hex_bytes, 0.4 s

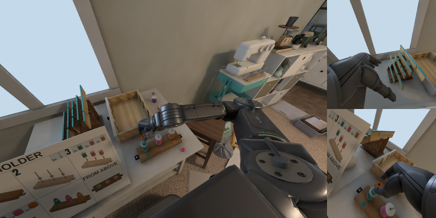R -89 435 252, -22 95 -22, -71 0 70, 8, tips 13 24 104, 13 52 105, 6 38 53, -8 35 47, -18 35 43. L -499 232 162, 37 86 34, 68 0 -73, 81, tips 13 10 103, 18 -89 104, 3 -90 105, -11 -90 102, -24 -88 86. Base. Head -26 46. Camera 602, 0 72 70, 100 0 0

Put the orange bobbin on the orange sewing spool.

3A771E67B7B47F18B5FFF800800800800800800800800800800800800800800800809802802800800800000800800800800800800800800800800800800800800800800800800800800
